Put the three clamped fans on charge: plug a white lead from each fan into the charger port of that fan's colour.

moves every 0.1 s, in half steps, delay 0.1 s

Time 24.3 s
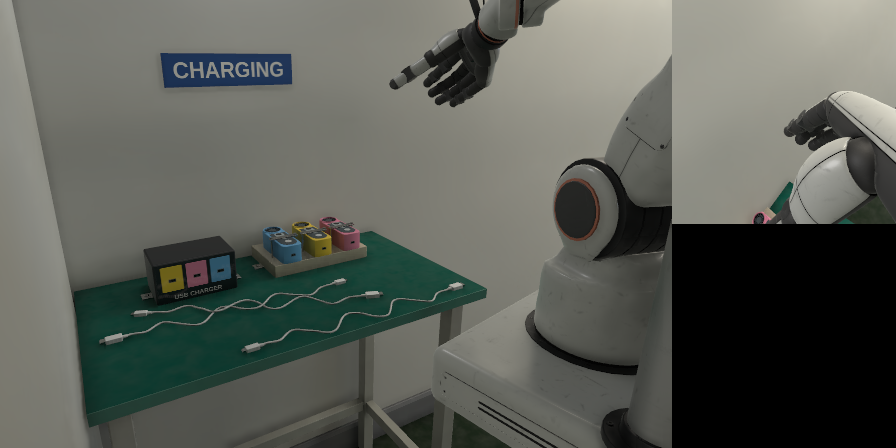C518 R541507506429554545556506582136t521485675i530648677m506649678r482650673l460647646e593460349

hold
B502505495
B507517483
B513531468
B518541458
B520544455
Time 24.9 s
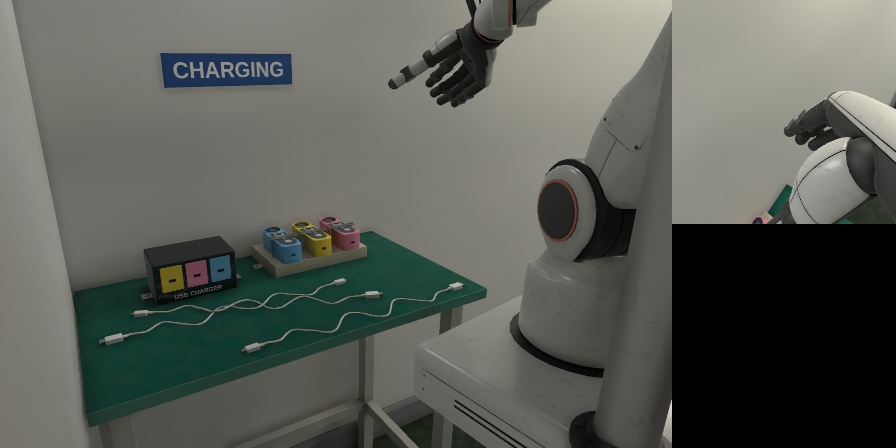C518 R540507507433554550563506578136t521484675i530648677m506649678r482650673l460647646e579460346

B518539459
B513528470
B506513486
hold
hold
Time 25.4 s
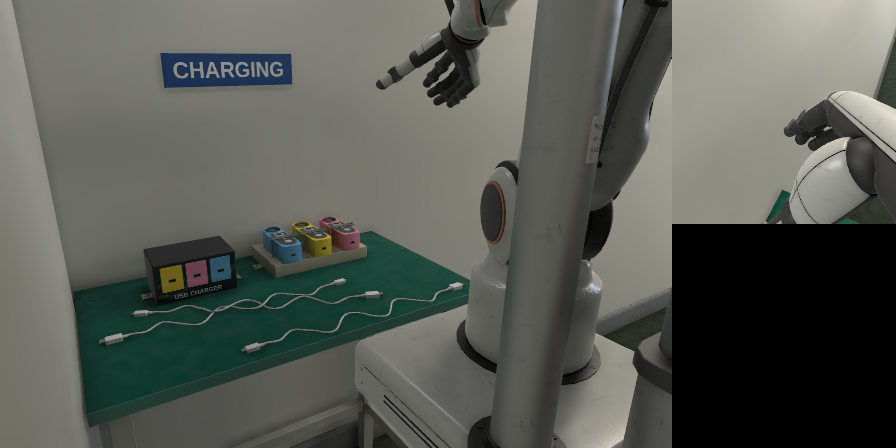C518 R539507508438554556570506571136t521484675i530648677m506649678r482650673l460647646e563460344

hold
hold
hold
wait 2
Rm500499500
Ri498500500m500483501r500491501l500499501
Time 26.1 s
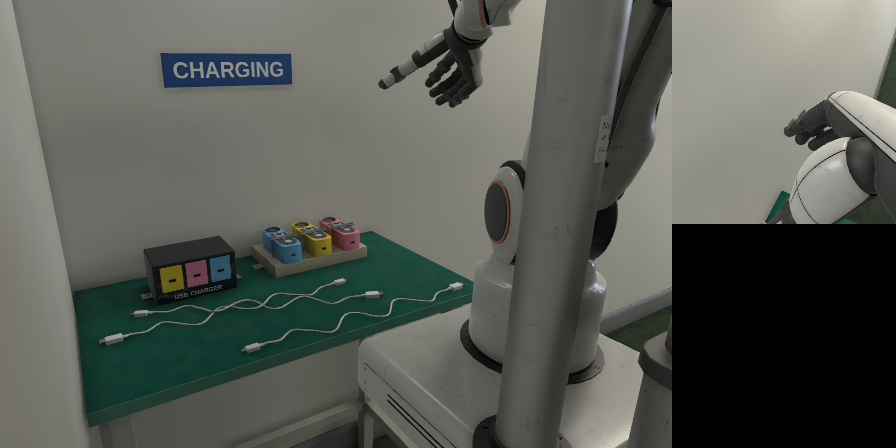C518 R539507508438554556570506572136t521484675i530648677m506649678r482650673l460647646e563460344

Ri495500500m501438481r500454496l502475509
Ri493500499m502420447r502415462l507431500
Ri494500499m503440437r503425433l510413463
Rm502477455r503462431l507442435
Rr501493461l502482444
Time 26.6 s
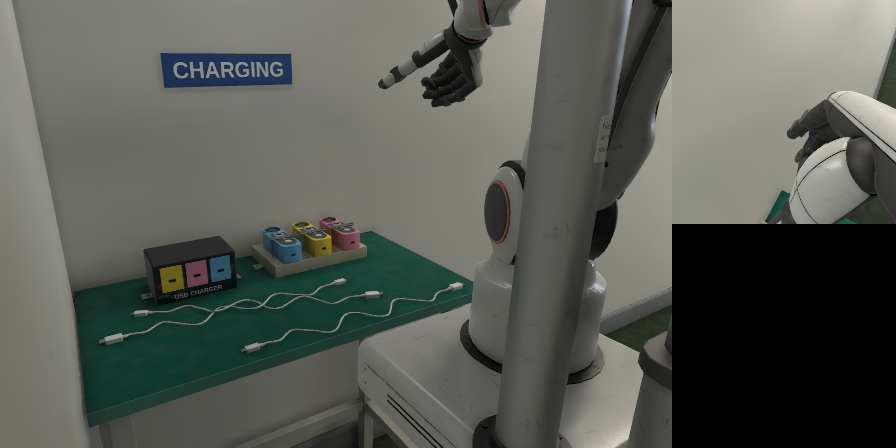C518 R539507508438554556570506572100t521484675i522648676m508563620r485559619l469560628e563460344

Rm500499491r501500487l500500474
Rm500500494r500500497l501501493
Rr500500498l501500497
hold
hold
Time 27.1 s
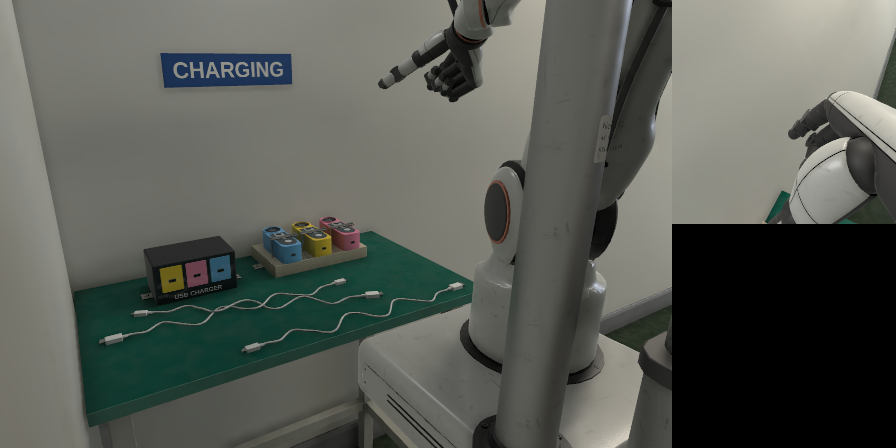C518 R539507508438554556570506572099t521484675i522648676m509562606r486557594l470555585e563460344

R479518490490494500500t500503501i500490502
R457540480480488500500t500505501i500488502
R442554473474486499500i500490501
R435558468470486499500t500505500i500493500
R431558467469486494500t500506500i500494500
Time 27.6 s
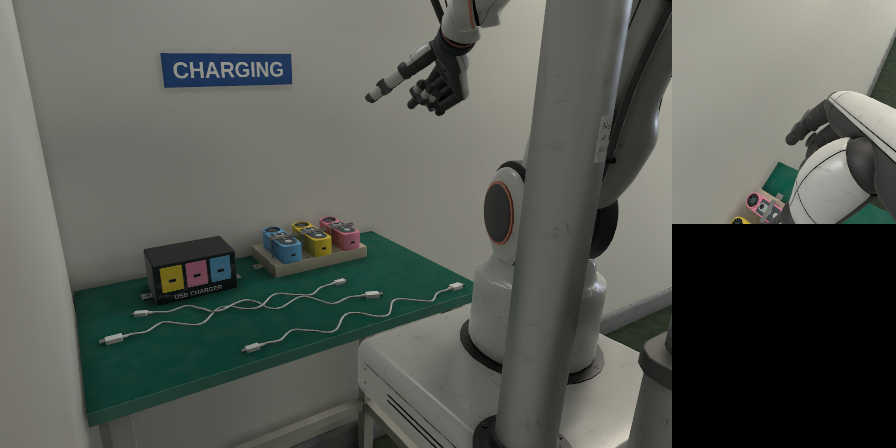C518 R527518501434563540563519575087t522490676i522635678m509562605r486557594l470555585e567459348

R429560467471486493500t500506500i500493500
R429562467474488489500t500506500i500493500
R427562464476490487500t500506500i500494500
R427562464479492484500t500506500i500493500
R429562465481492482500t500506500i500494500
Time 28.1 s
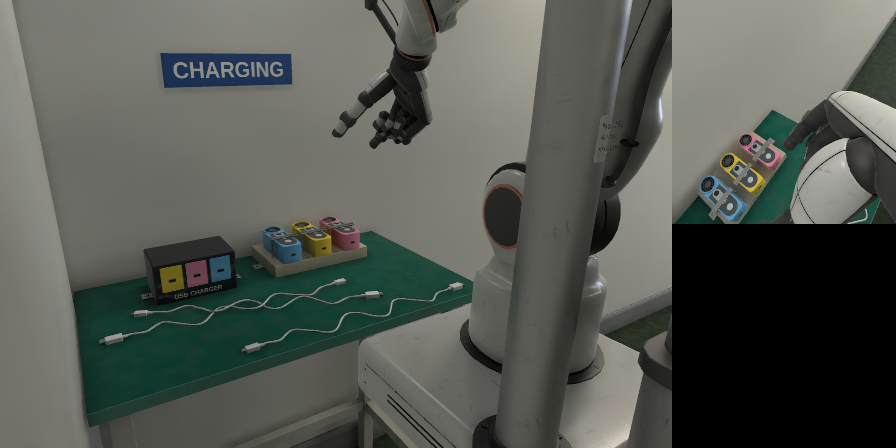C518 R508536491439578517559530575071t522501676i522624678m509562605r486557594l470555585e572455360

R429560465487492481500t500506500i500494500
R428560462489494482500t500506500i500494500
R426562462493494481500t499506500i499494500
R428562462497494481500t499506500i499494499
R428562460501494482500t500506500i500495496
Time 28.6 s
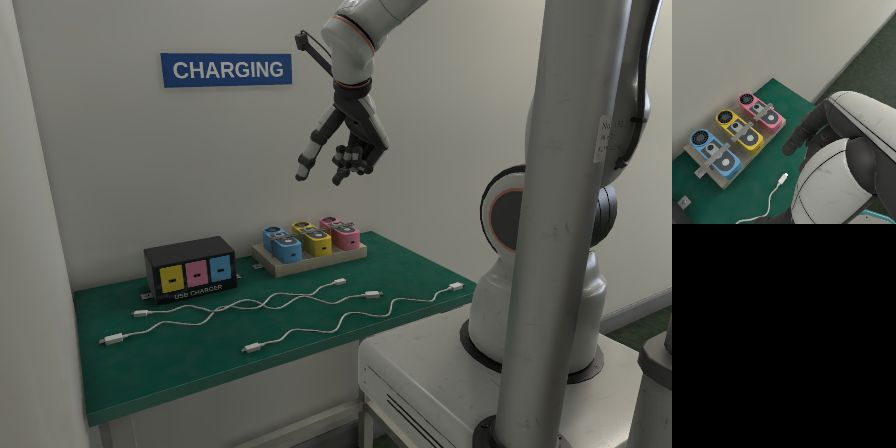C518 R489553480455589508561524576057t521510676i521614677m509562605r486557594l470555585e567451377

R428562458505494483500t500505500i500494491
R430562459509492483500t500505500i500496491
R430562459513492486500t500505500i500496491
R430562459516492489500t500505500i501496491
R434560460518490491500t500505497i501496491
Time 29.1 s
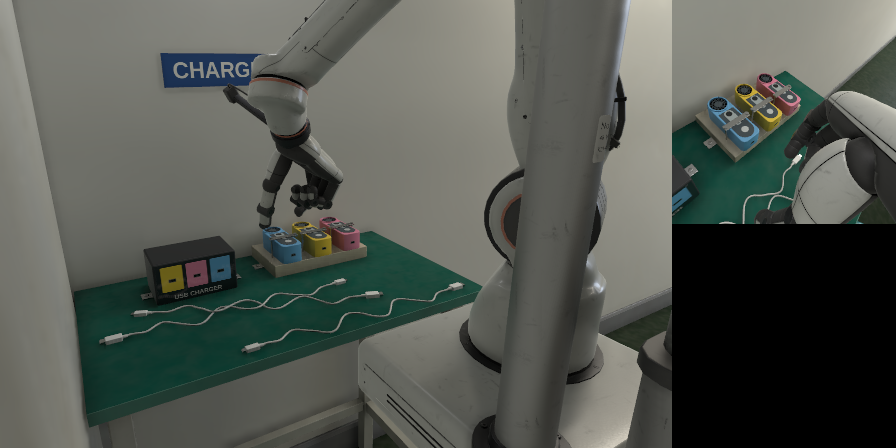C518 R470571469469594516559506581044t521518676i522604663m509562605r486557594l470555585e549452389

R445552466515490495500t500506493i501496493
R458540472513492498500t500506491i501495497
R476522486t500505490i501495499
R495506495502498502500t500504491
Rt501504491i501494500
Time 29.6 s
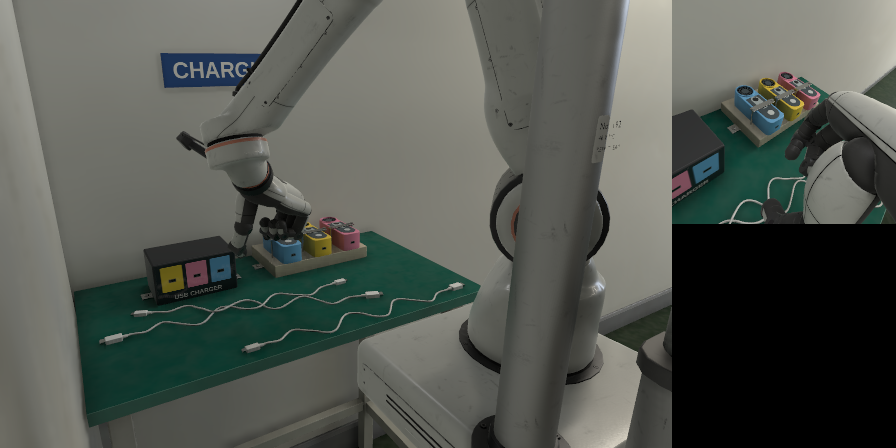C518 R460580463471593524555495584031t522528664i524597657m509562605r486557594l470555585e537455392

R504496501t502504491
Rt501504494i500495500
Rt501504497i501494500
R504498501t501504499
Ri501494500
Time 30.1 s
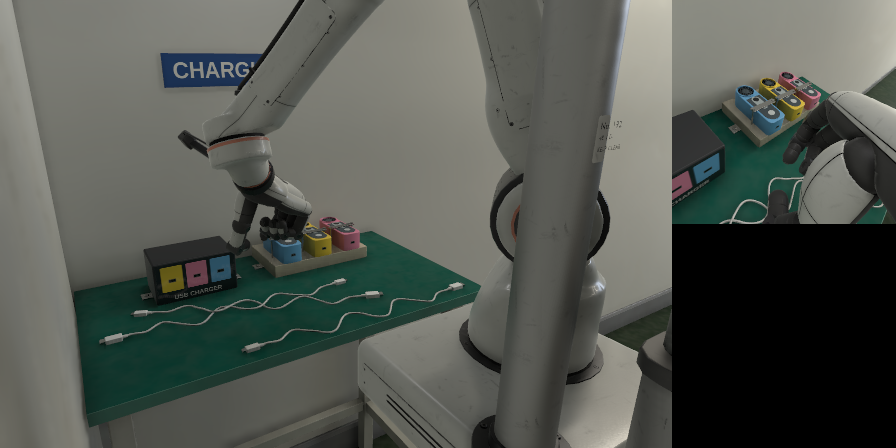C518 R460580463471593523555496584020t523534655i525589657m509562605r486557594l470555585e537455392

R504498501t501506500i500494500
Rt500506500i500494499
Rt500506500i500494499
Rt500505500i501494500
Rt500504500
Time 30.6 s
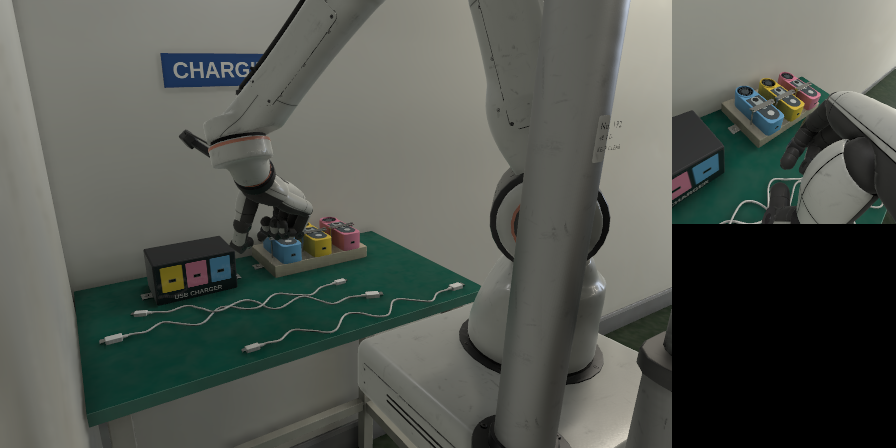C518 R461580464471593523555496584008t524542655i526581657m509561605r486557594l470555585e537455392

R502498500t500505500i500495500
Rt500505500i500494500
Rt500505500
Rt500505500
R500500500t500505500i501499499
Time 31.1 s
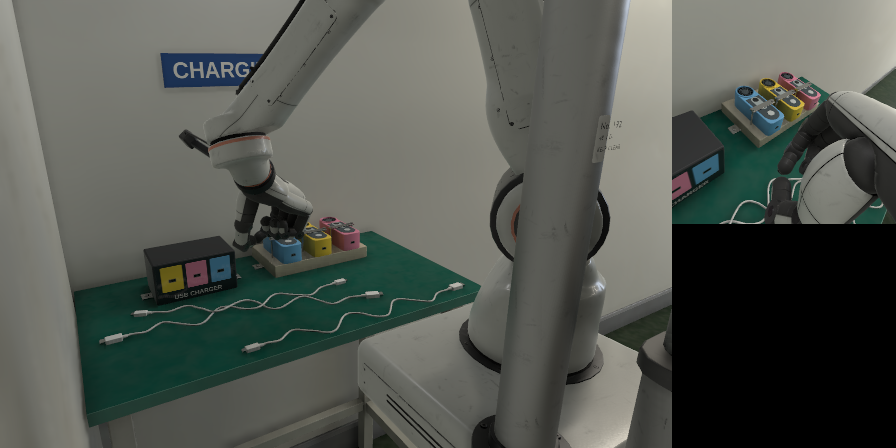C518 R461580464471593523555496584000t524549655i526575658m509561605r486557594l470555585e538455392

R484518501t500505500i501499499
R463538501498498500500t500505500
R447556502496498497500t500505500i499500500
R438564503494500497500t500505500
R434568504494498499500t501501499i500498499
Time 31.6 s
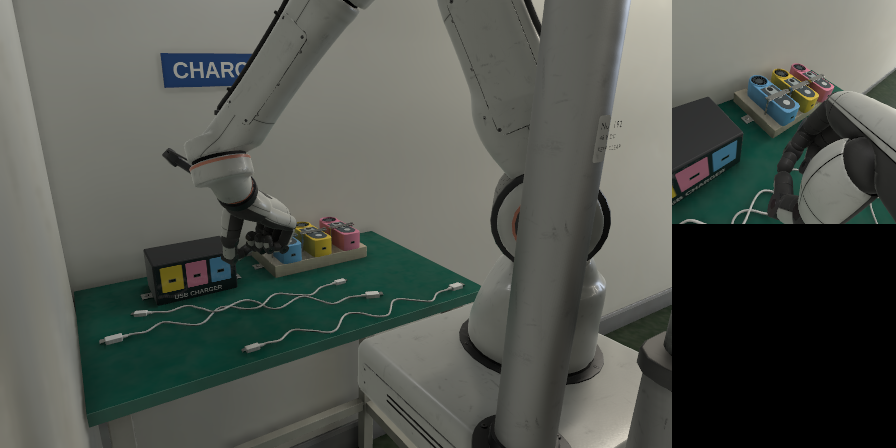C518 R450591464472594521554497584000t524556655i526575657m509562605r486557594l470555585e523461396

R436568505494498499500t501502498i501497498m500500497r500500497l500501497
R449562503494498497500m500500496r500500496l501500496
R465556500m500500495r500500496l501500496
R482544499498498500500m500500496r500501496l501501497
R494532501m500500496l500501497
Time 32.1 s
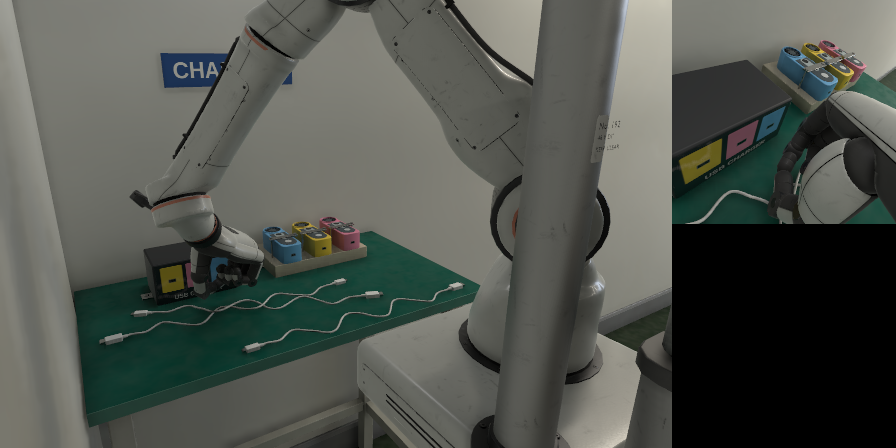C518 R437608464475595517553499585000t525556654i527574656m509562600r486557589l470556580e506473401

R498516502r500501498l500501498
hold
R502498498r500501499
Rt500501499
hold
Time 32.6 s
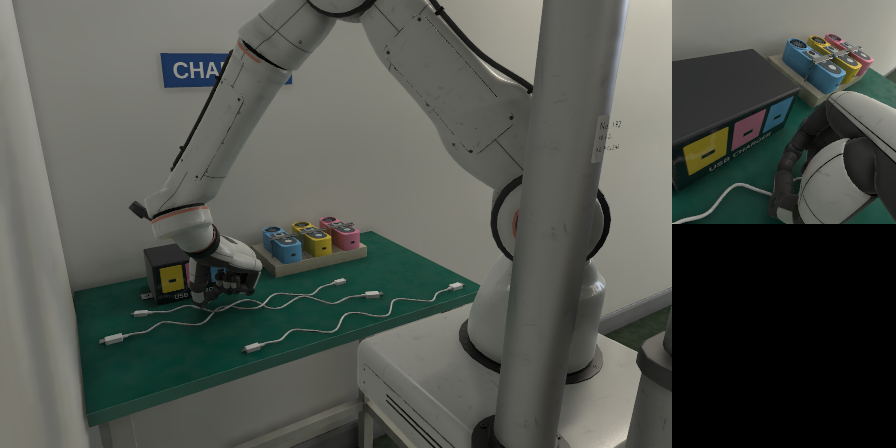C518 R437610464474595517553499585000t524556654i527574656m509562597r486558586l469557578e505474402

hold
R502508498500500502500
R500518498
R502520498
R502516500
R502514500
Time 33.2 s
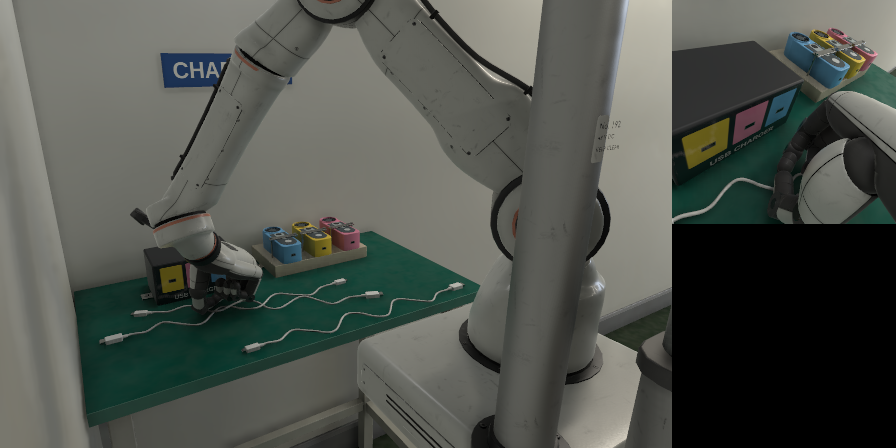C518 R436615464474595516553500585000t524556654i527574656m509562597r486558586l469557578e503476403

R504510499t501504498i501496498
R516510493t501506498i501493497m500501497r500501497l500501497
R529508487t501507498m500500496r500501496
R549508478m500500496l501501497
R564508471m500500496r499501497l501501497
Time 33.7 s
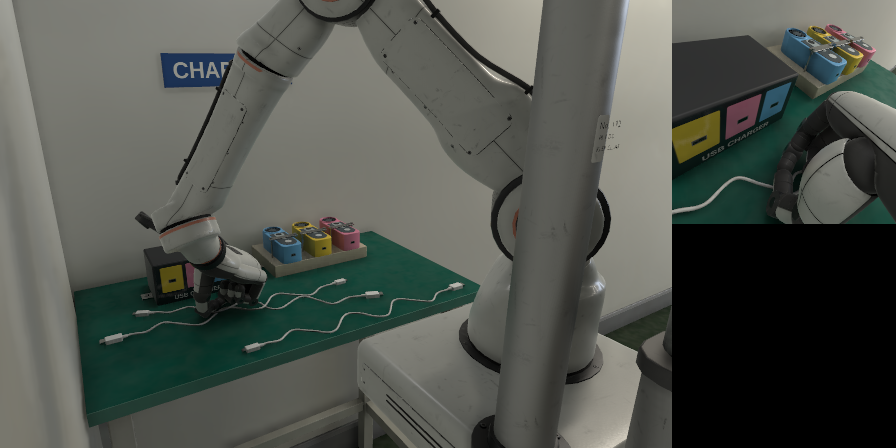C518 R441615462473595516553500585000t526556653i527573656m509562594r486559583l469558575e505474401

R571508468r499501497l500501497
R569508468m500501497r499501497
R569508468m500502498r500501498
R569508468
R569506468
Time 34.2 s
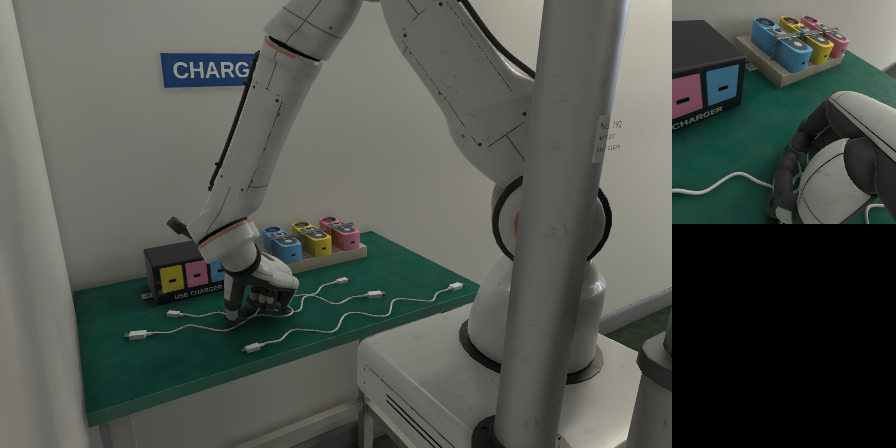C518 R457615454473595517553500585000t526556653i527573656m509564589r486560579l469559572e512467398

R567506467
R558506472
R546506480
R530506489
hold
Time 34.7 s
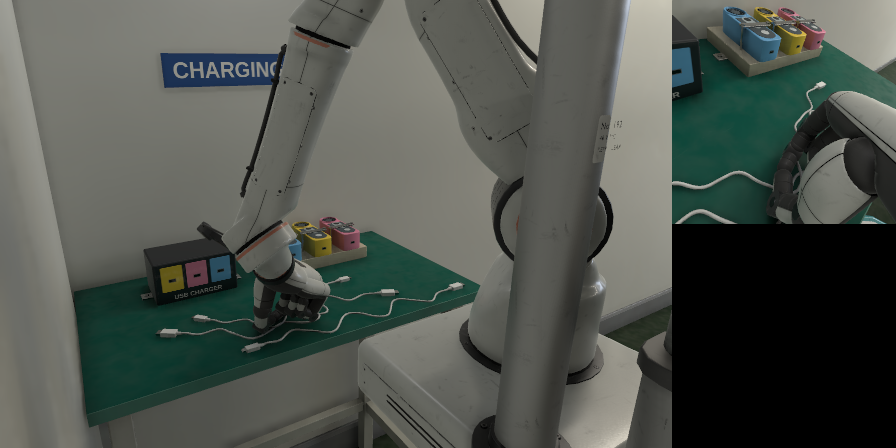C518 R469615448473595517553500585000t526556653i527573656m509564589r486561579l469559572e517464395

hold
hold
hold
hold
hold
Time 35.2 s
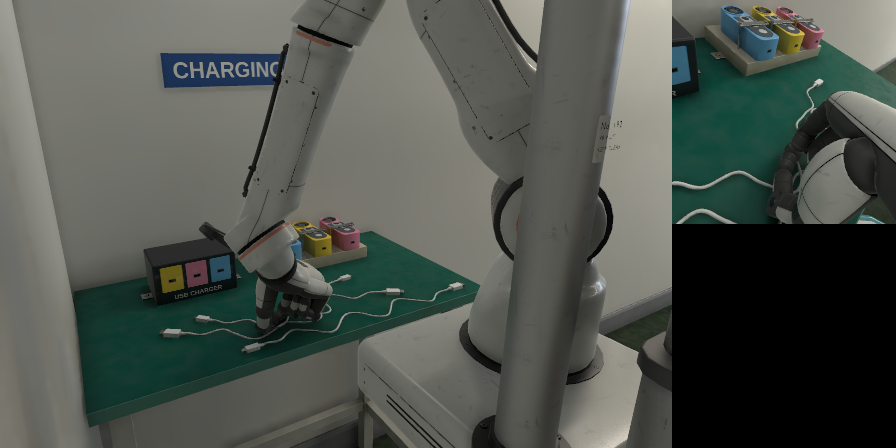C518 R470615448473595516553500585000t526556653i527573656m509564589r486561579l469559572e518463395

R506506499500500500500
hold
hold
hold
R498474500500498498500t499506498i500495497r500501500
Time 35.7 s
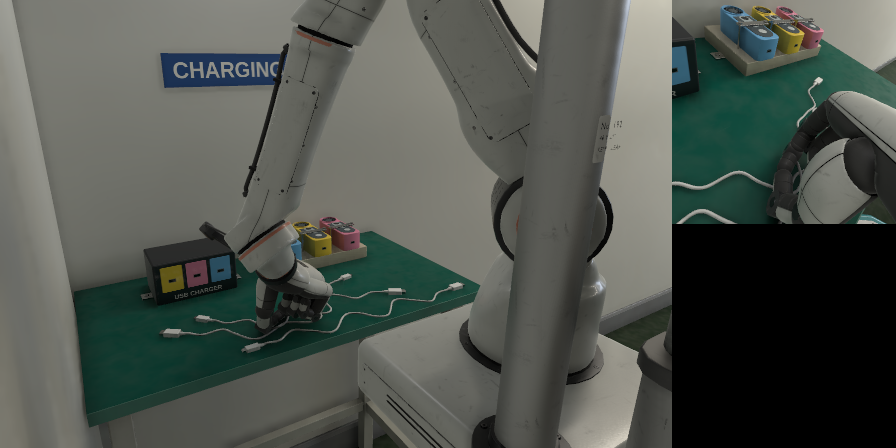C518 R470615448473595516553501585000t526556653i527573656m509564589r486561579l469559572e518463395

R486442501500496498500t499501500i500501499m500500503r500500504l501498503
R457430504501488496500t500494500i499509500m500499508r500498506l501497508
R430442506497482491500t500491501i499512501m500498514r500497511
R418462505493480484500r500498505
R420480506489478480500m500499507r500500503l501500502
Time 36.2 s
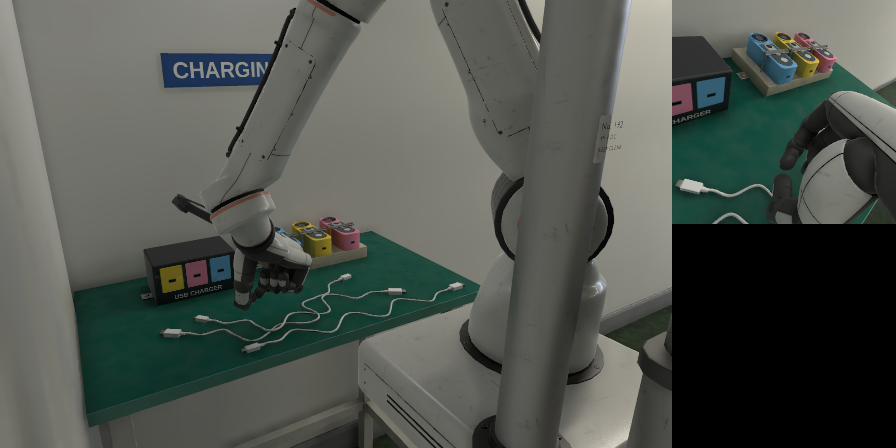C518 R457601449479597511543499590003t524549654i526584657m509562602r486558589l469556580e523460393

R428494507488480475500i499501500r500500503l501500502
R440506505487482473500m500500502r500499504l500500502
R453524504488486477500r500500503l500500503
R465536502491490484500r500500502
R482540501496494491500r500500501
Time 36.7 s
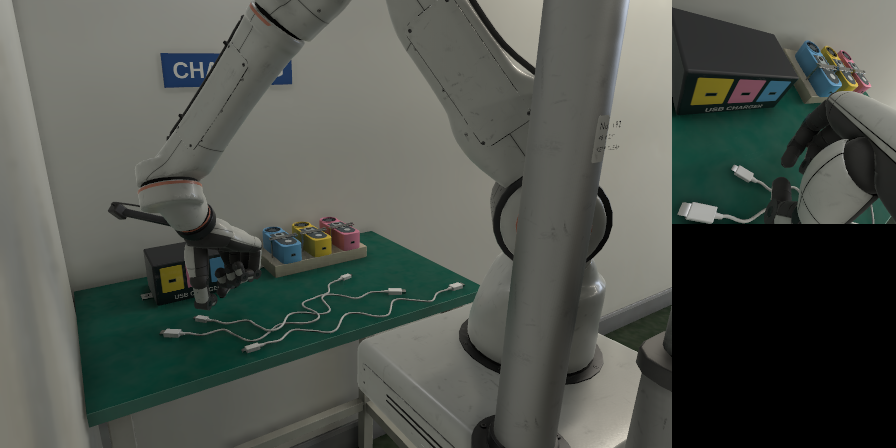C518 R442605449500600499529501596005t524548655i525586657m509562605r486558593l469556584e509469397

R494532501498496498500
R500518500
hold
hold
hold
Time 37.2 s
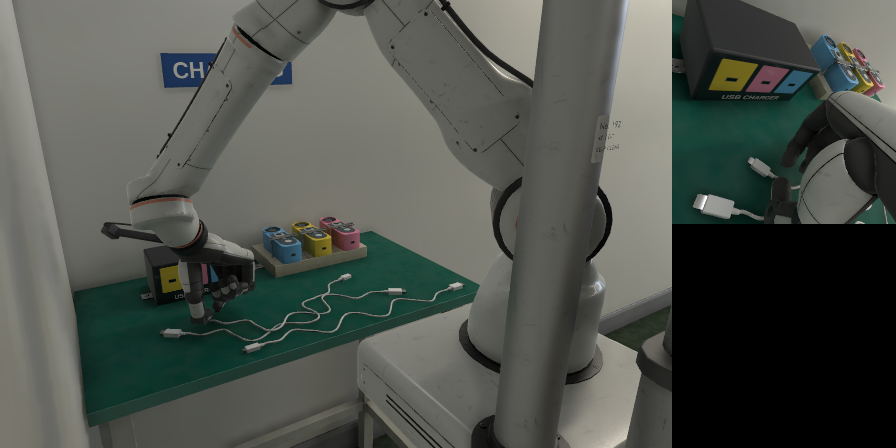C518 R441610449502600498527501596005t524548655i525586657m509562605r486557594l469556584e506472398

hold
R500508498500504500500
R498518498502508500500
R498520498
R500516498
R502510500500502502500
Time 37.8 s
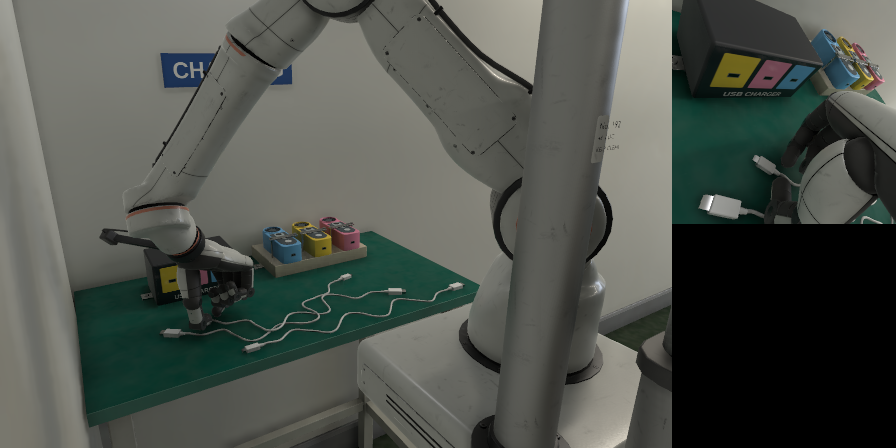C518 R440614449502600499531501595005t524548655i525586657m509562605r486557594l469556584e503475398

R502508500t500503500i500497500
R502508498t500505500i501496500
Ri500496501
Rt500504500i500496501
Ri500497501
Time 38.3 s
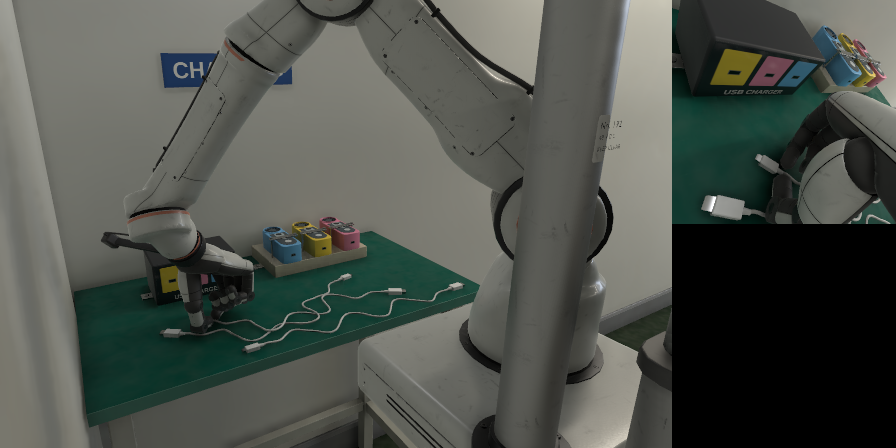C518 R440615449501600499532501595000t524552655i526581655m509562605r486557594l469556584e502475399

Rt500503500i500497501
Rt500503500i500497501
Rt500504500i500497501
Ri500497501
Rt500499500i500497501
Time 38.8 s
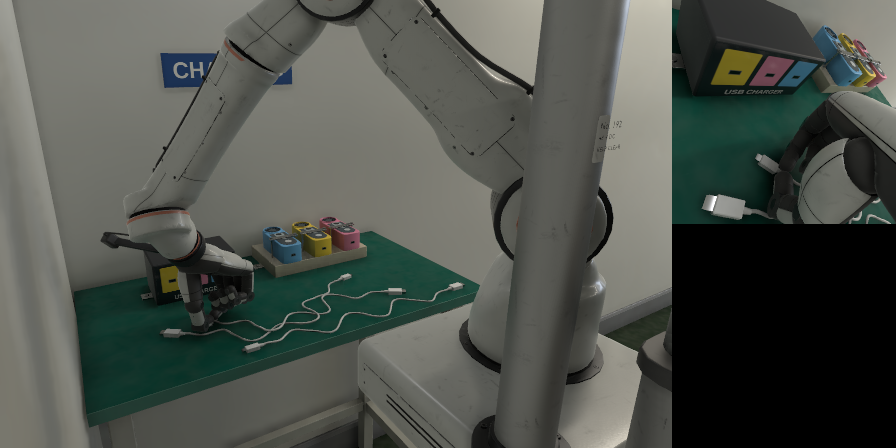C518 R440615449501600499532501595000t524556655i526577656m509562605r486557594l469556584e502475399

Ri500496501
Rt500500499i500501501
Rt500505498i500499499m500500498r500500499l501500499
Ri500499499m500500497r500500497l501500498
Rm500500496r500500496l501500497
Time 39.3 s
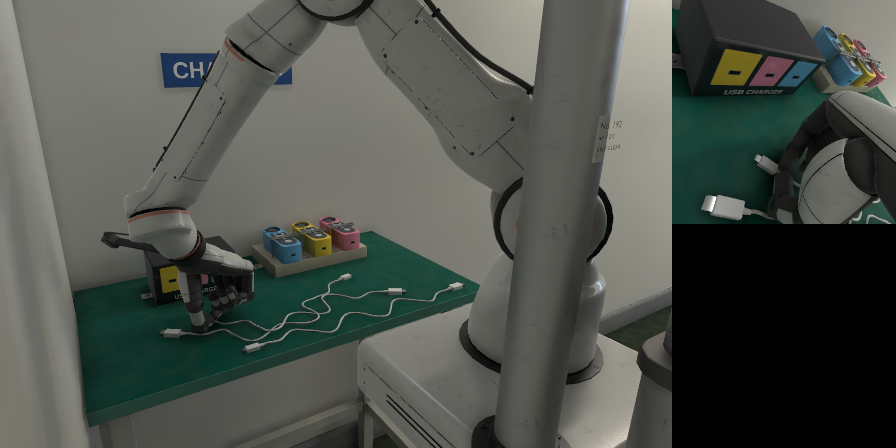C518 R440615449501600499532501595000t524556654i526576655m509562604r486557593l470556584e502475399

R504502499t501503499m500500497
R506482501500500500500
R509458504501502504500m499500498r500501499l500500499
R521436510506506513500
R531430518510512522500m500500498r499501498l500501499
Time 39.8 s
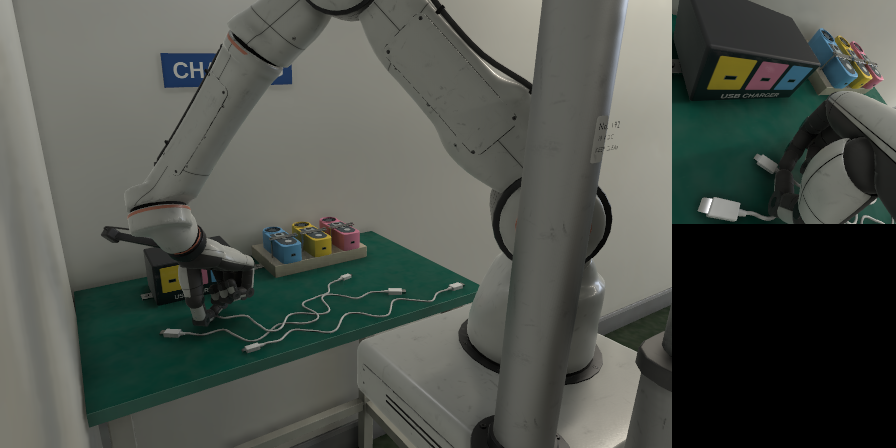C518 R441609449498600500533501594000t524557654i526577656m509562600r486558589l470556581e508470398

R538440523515514527500t501503499i501497499m500500497r499501497l500501497
R542454524517516528500t501504498m500500496r500500496
R550464529517520528500t501505498i501496498m500500496r500501496l500501497
R553470534516524525500i500495498m500501496r500501497l501501497
R562478542514528521500t501506497i501494497m500501497r500501497
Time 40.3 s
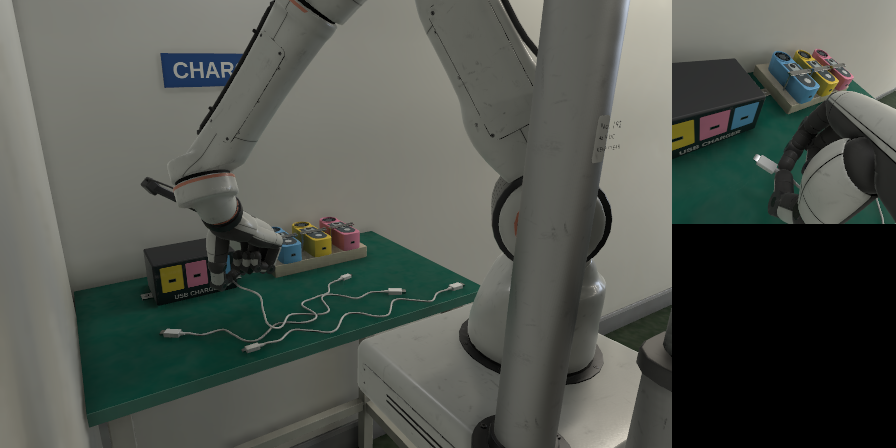C518 R451595457474595516547498588000t525557654i527576656m509562595r486559585l469558577e524460395

R572482552511532516500t501507497m500501497r500501497l500501498
R581490559501534508500i501493497
R582498564492534501500t501508496i501493496r499501499
R578506563483532495500t501509496i501492496m500500501l501499500
R567510557475528491500i502491495r500500501l501499501
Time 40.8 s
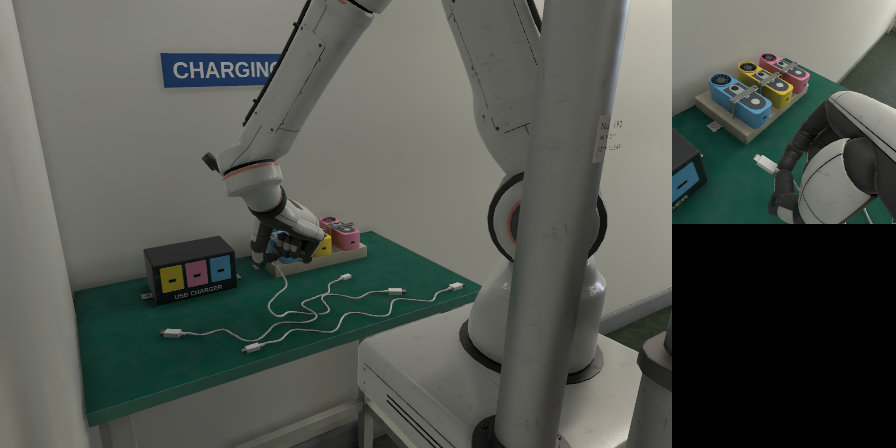C518 R471593473471593525571503570000t524558654i526576656m509564592r486560582l469559574e531458400

R553516552471522491500t502510495
R542522548471518493500t502511494i502490494
R526530545477514494500i502489494r500500499
R513534543485510495500t502512494m500500499l500501499
R502532533492506499500i502488493
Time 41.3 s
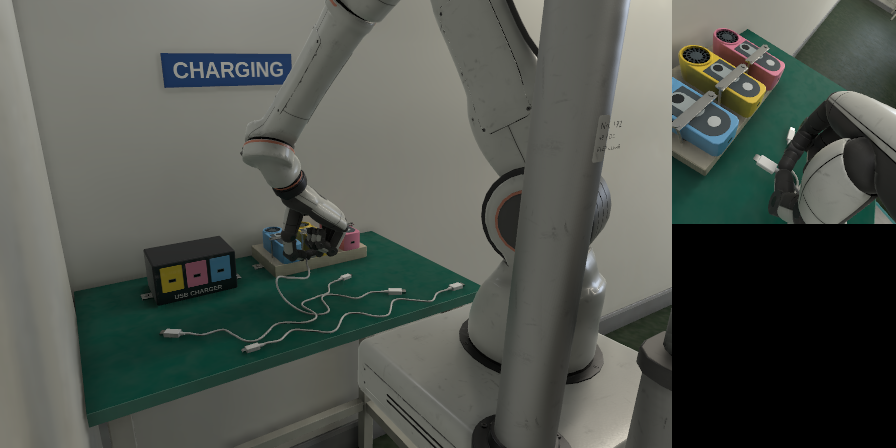C518 R482599486480598506582514555000t525558654i527576656m509563593r486560582l469558575e527463413

R496522520t502513493m500500498r499501499
R497510508t502514493i503487493r499501498l501500499
R500502502t502512494i503488494m500500498
Rt501508496i501492496r500501498l500501498
Rt500507496i499493496
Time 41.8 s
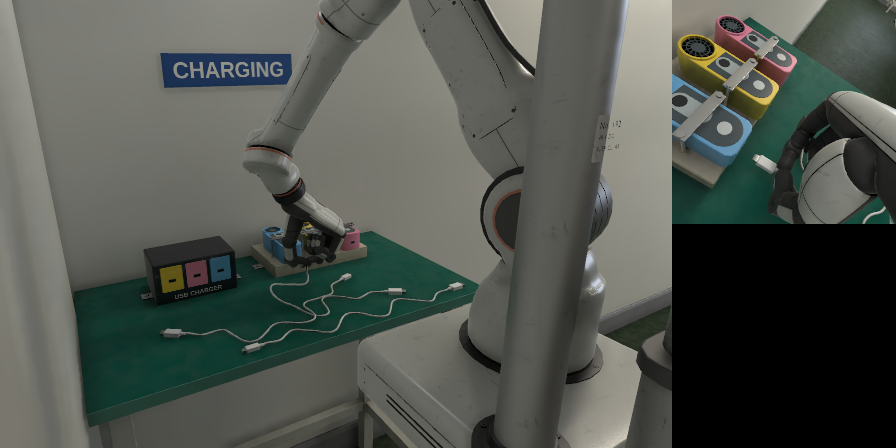C518 R481604490480598504583514553000t526558655i529576657m509563590r485560580l469559573e525466416

Rm500501499
hold
hold
R500498498
hold
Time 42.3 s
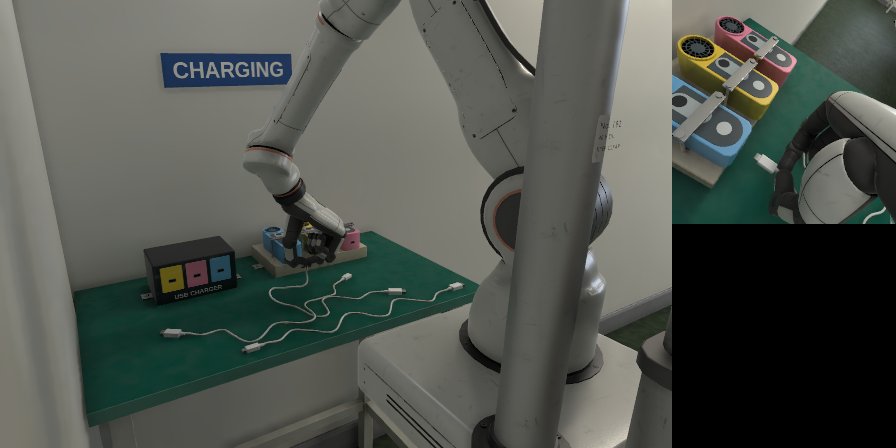C518 R481604490480598504583514553000t524558655i526576657m509564589r486561579l468560572e525466416

R502498498
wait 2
R499496504502494500500
R496494509504488503500
R496492511505486505500
R496492511506486503500
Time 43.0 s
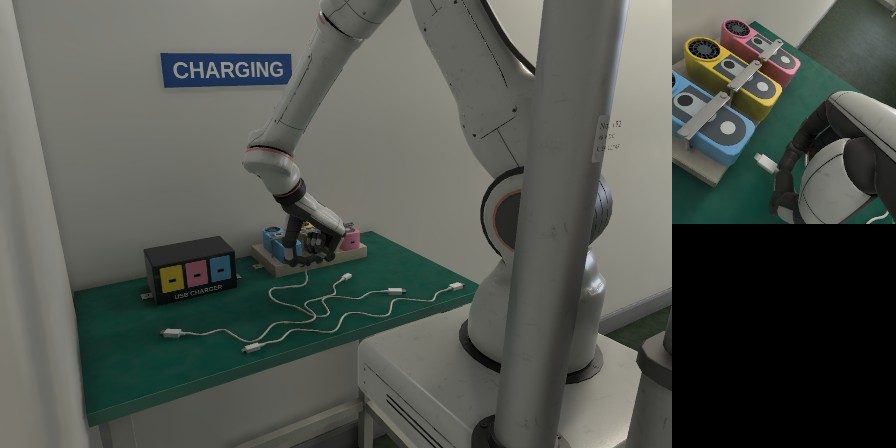C518 R481603491479598505580514558000t524558655i526576657m509564589r486561579l468560572e526465415

R496496509504492503500
R496498509t501508496
R496498509502500500500t501507496
R497498508
R497498506
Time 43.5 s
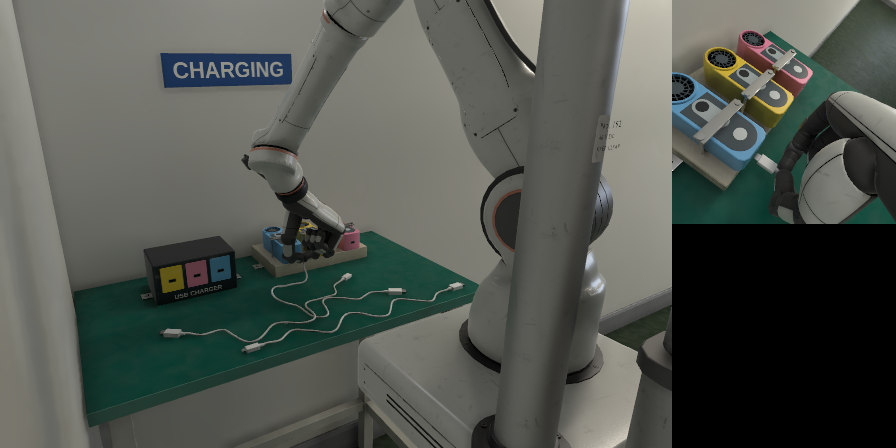C518 R479602494478597506577514562000t524558655i526576657m509564589r486561579l468560572e526465416

R497496508t501509496i501492496
R494496511t502510495i502490495
R492494513t502512494i502489494
Rt503514493i502488493
R492494511t504515492i503486492
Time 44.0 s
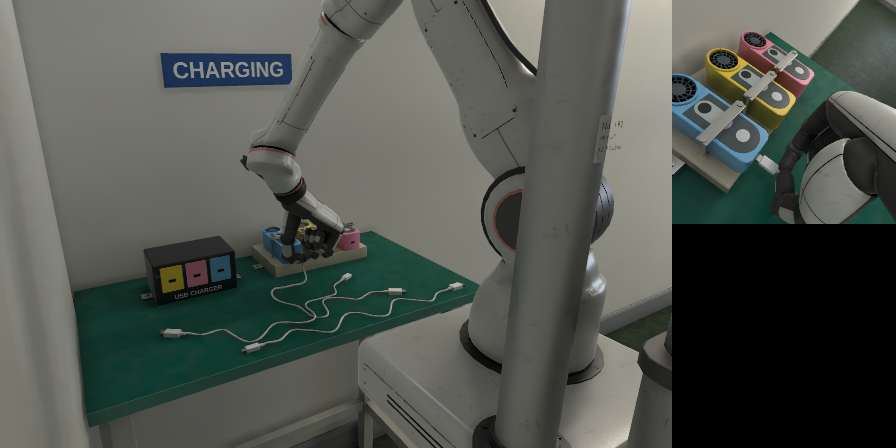C518 R479603495478597506577514562000t522558655i526576657m509564589r486561579l468560572e525466416

Rt504516491i503485491
hold
hold
hold
hold
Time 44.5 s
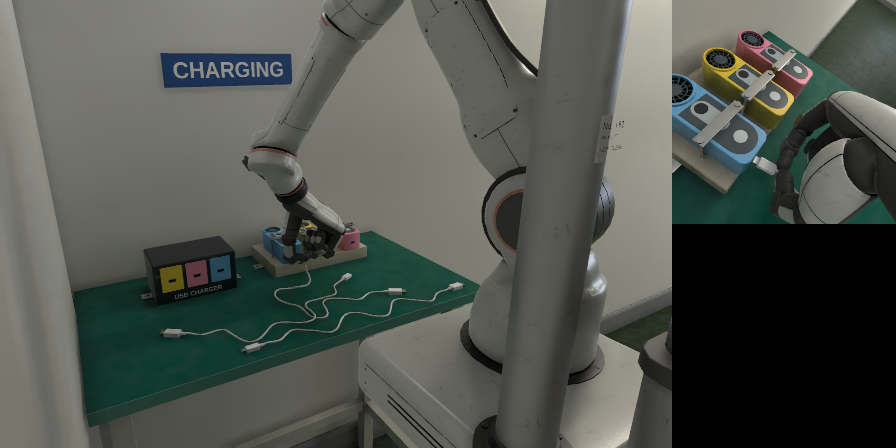C518 R478602496477597507577514562000t522558655i530575657m509564589r486561579l468560572e525466416

hold
R505496493
R511496486
R514498478t504513493i498488493
R515500474t504509495i498492495r500501499
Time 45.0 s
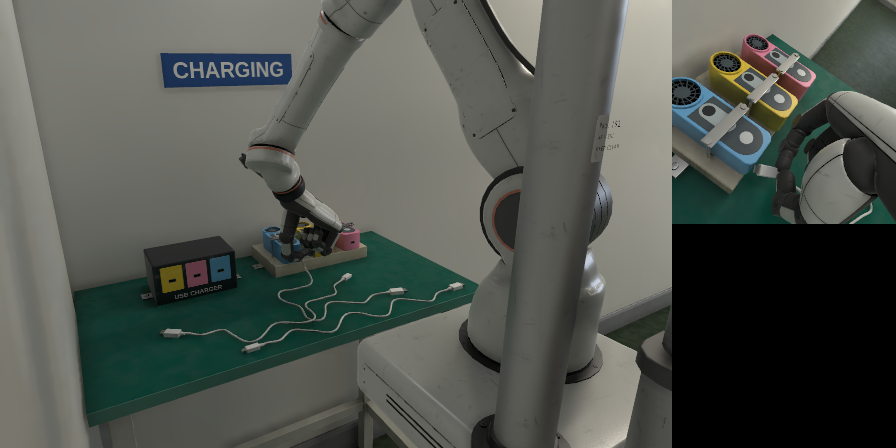C518 R479602494477597506577514562000t522559655i530574657m509564589r486561579l468560572e526465415

R514500476t504507497i499494497
R511498484i501493496
R508498491
Rt506506497i501495497r500500501
R502498498t506505498i501496498m500499503r500499503l501499502
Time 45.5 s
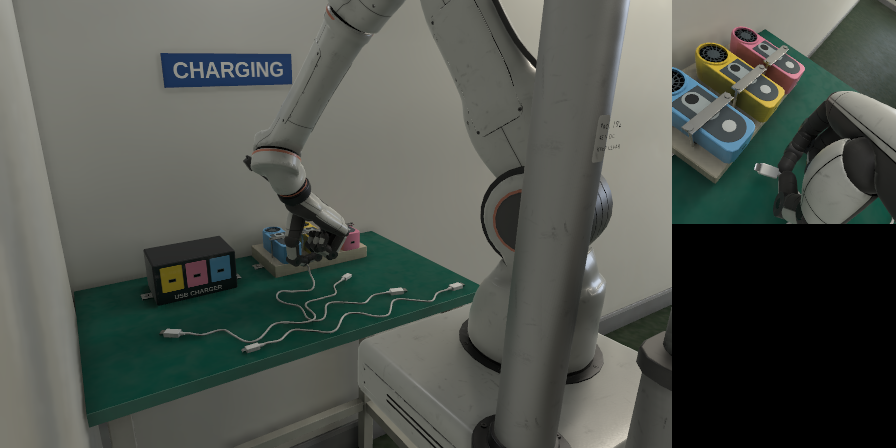C518 R481602490477597506577514562000t519558655i526575657m509564589r486562579l468560572e528463413

Rm500498505r500498504l501498504
R503496496
R506492487498504498500t505505498m500499504r500499503l501499503
R512484478498510498500
R510482477497520493500
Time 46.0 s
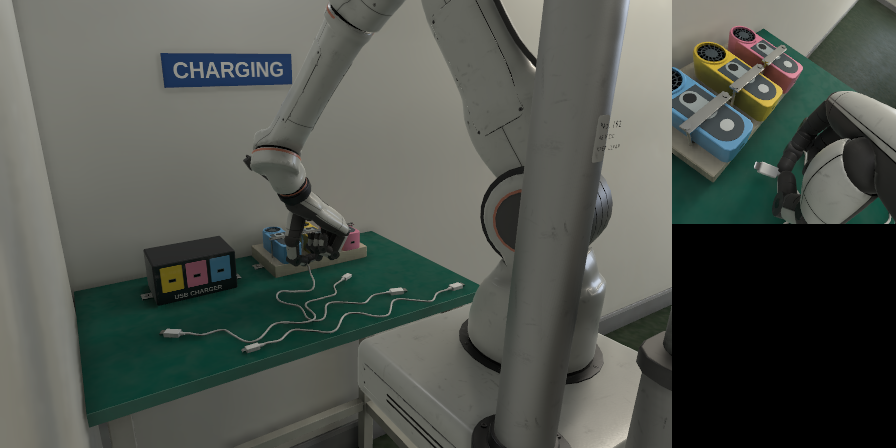C518 R482601488479597506578513561000t520558655i527575657m509562595r486559584l469558576e528462411

R506484481496528491500
R501490486496532489500m500500501r500499501l501499501
R498492489494536489500m500500502
R497494493492536490500r500499502l501499502
R495496495492536490500m500500502
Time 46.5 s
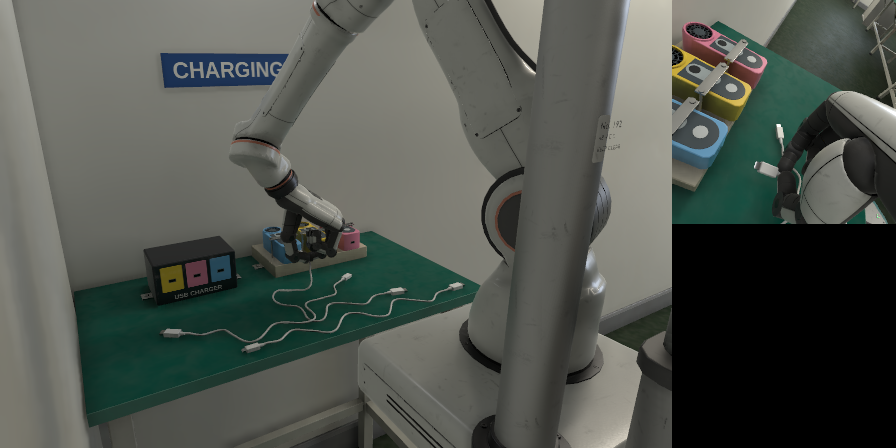C518 R483598484489599507593508535000t521558655i527575657m509562597r486559586l470557578e522467414

R496498497493536493500m500500502r500500502
R494500497493536493500l500500501
R496500497493536495500t504506497
R496502497492538497500t504507496i501495497r500500499l500501500
R498504498494538499500t504508496i501494497m500500499l501501499
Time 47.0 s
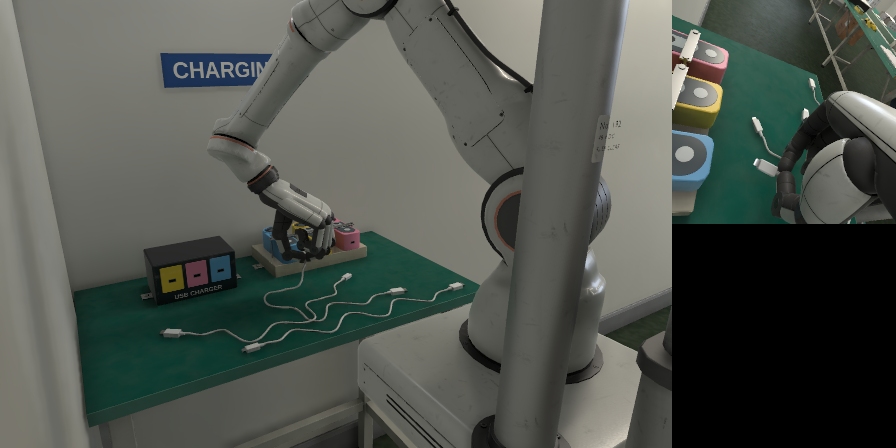C518 R482598483497600503600503501000t521558655i527575657m509562599r486558588l469556580e515475422

R498506498494536499500
R497508495496536499500t504509495i501493496m500500498r499500499l501500499
R499512496498538500500
R499516496498538502500t504510495i501492495m500501498r500501498l500500498
R498520498498536502500
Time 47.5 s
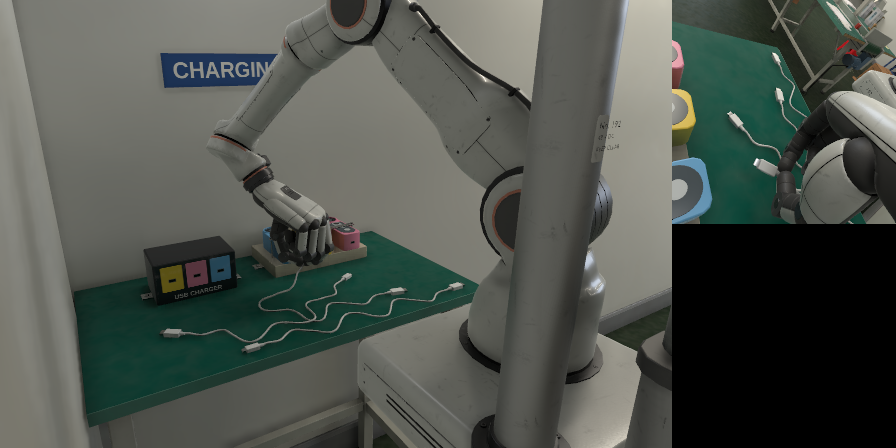C518 R481600482499600500594501466000t521558655i527575657m509562597r486558586l470557578e512482429

R498526498498532502500t505511494i502491495m500500498r500501498l500501498
R499532496498528502500
R501534496500518502500t505512493i502490494m500500498r499500498
R502534498500510502500
R502520498t504514493i501489493m500501498r500501498l501500499
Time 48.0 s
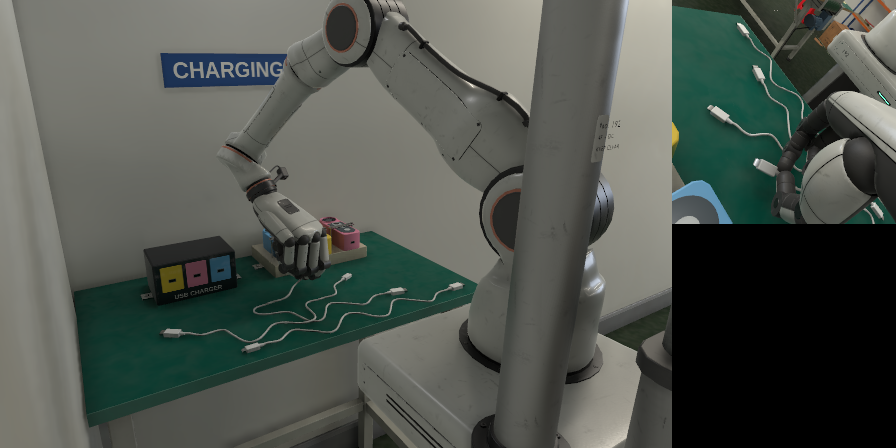C518 R480609481499600499583501444000t521558655i527575657m509563594r486559583l469558576e511488435

Ri502488493m500501498r500501498l501501498
Rt506515492m500501498r500501498
Rt505512494i502490494m500500497r500501498l500501498
Rt504508495i500493496m500500497r500501498
R502500500
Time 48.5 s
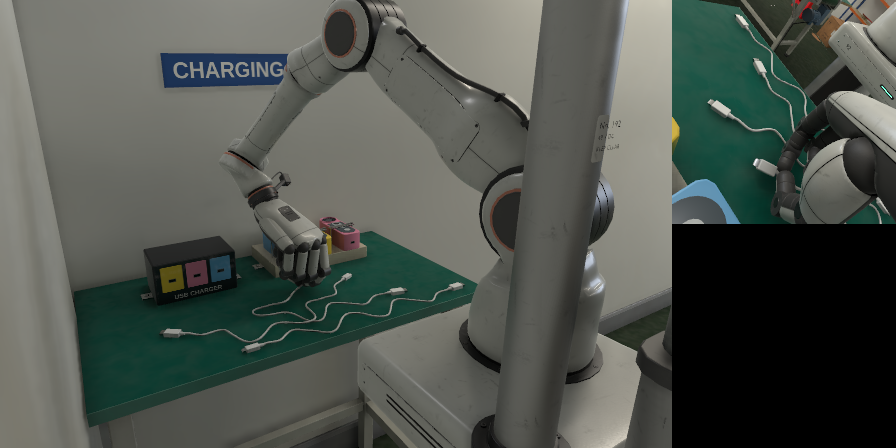C518 R480611481498600499582501443000t521558656i527575657m509564590r486561581l469559573e511489435

R502504500l500500499
R502508500502500500500t504509496
R502510500
R502510498
R502508498
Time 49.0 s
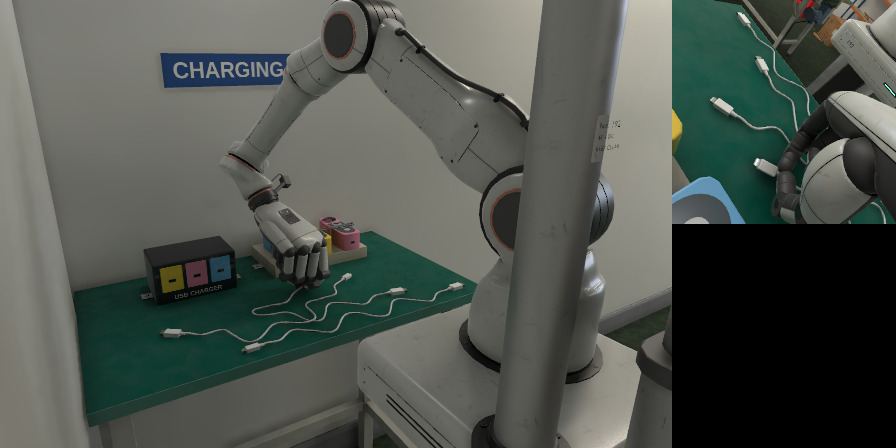C518 R480613481498600500582501443000t521558655i527575657m510564589r486561580l468559572e510490436

R502504498
hold
Rt504508496i501494497
Rt504504497i500498498m500500503r500499502l501499502
Rt504496498i500505499m499498510r500496505l501498505
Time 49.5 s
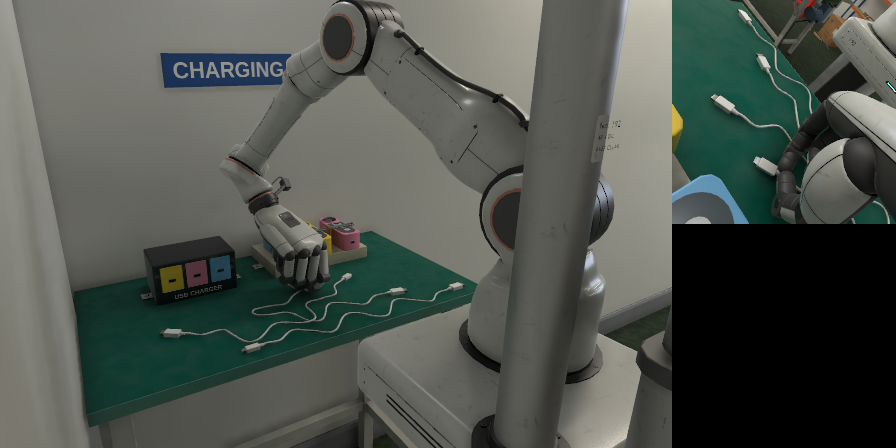C518 R480614481498600500582501443000t521558655i526575657m510564589r486561580l468559572e510490436

Rt504490500i499510500m499500510r500497512l502496508
Rt503490501i499511501m499499512r500498510l501498509
Rt500494501i499506501
Rm500499505r500500503l500500503
Rm500500502r500500502l500500502
